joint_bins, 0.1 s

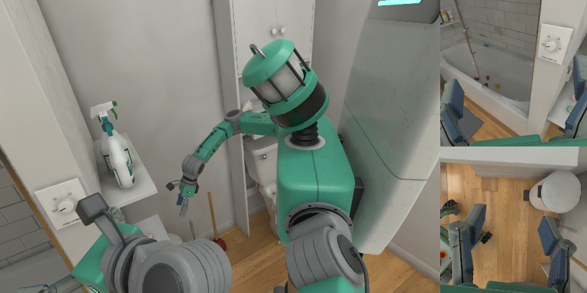R joints 82 38 82 110 -118 -62 -134, 528 -127 893, 35 23 -91, 54 -84 0, 65. L joints 139 101 88 141 77 58 49, 395 423 1338, 97 -19 -16, -16 -97 18, 116. Torso joints 348. Base. Camera 92 598 1602, 26 -85 -46, -97 -24 -11

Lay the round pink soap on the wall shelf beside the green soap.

128 129 128 128 128 128 128 143 128 128 128 128 128 128 128 255 128 128 128 128
